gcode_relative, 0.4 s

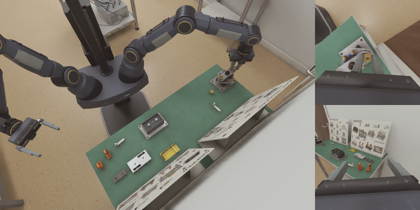R 406 -313 213, 68 71 -20, 73 -67 11, 110. L 363 679 99, 0 0 -100, 45 89 0, 24. Base. Camera 777 53 890, -43 15 -89, 41 91 -4

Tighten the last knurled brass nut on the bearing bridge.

T2 G91 G1 X0.0 Y0.0 Z0.0 A0.1 B-0.1 C-2.4 S0.5
